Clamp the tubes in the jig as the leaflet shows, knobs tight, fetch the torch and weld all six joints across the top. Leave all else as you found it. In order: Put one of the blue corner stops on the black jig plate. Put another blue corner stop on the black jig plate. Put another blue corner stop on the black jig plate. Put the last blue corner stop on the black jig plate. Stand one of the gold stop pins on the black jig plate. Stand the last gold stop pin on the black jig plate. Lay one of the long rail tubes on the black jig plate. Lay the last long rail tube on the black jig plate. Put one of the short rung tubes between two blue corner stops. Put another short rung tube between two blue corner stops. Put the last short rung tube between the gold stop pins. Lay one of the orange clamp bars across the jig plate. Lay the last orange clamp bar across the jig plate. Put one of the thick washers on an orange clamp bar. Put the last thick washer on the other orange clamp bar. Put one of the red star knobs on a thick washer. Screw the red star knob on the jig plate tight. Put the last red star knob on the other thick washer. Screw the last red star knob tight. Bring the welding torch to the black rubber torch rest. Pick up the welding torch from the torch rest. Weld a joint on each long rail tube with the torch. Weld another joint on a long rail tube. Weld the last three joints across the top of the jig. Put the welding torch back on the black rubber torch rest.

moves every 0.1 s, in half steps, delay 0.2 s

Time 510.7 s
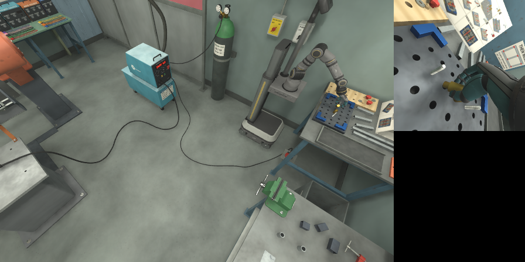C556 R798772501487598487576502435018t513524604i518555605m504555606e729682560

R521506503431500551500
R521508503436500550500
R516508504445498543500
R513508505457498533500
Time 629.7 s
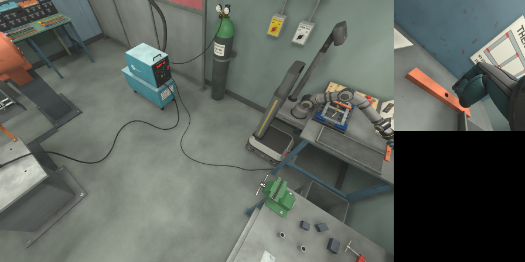C556 R852778396523594475567466433000t518537567i515537604m505536563e774726482

hold
R497500501510496508500
hold
hold
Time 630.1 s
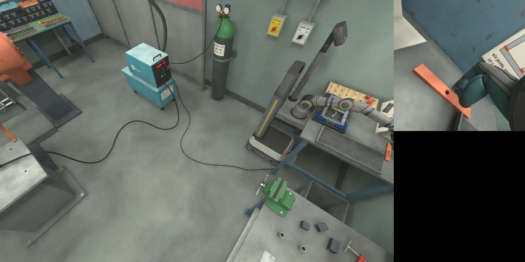C556 R852778395505600495578493438000t518537567i515537604m505536563e779740472

hold
hold
Rt500500501i499502501
Rt499500509i499512503m500500506
Rt497489529i499529505m499508524
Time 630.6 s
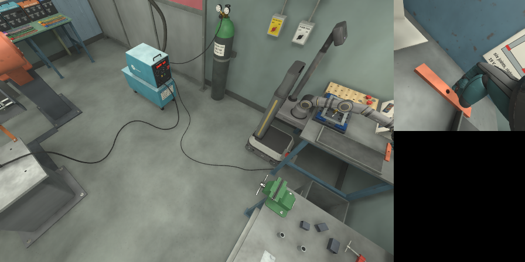C556 R852778395504600497578495438000t518537567i515538604m505536563e779742471

Rt496466536i501539503m498531539
Rt496456527i502541498m499551535
Rt498463511i504527496m499547519
Rt499478500i503516496m501525504
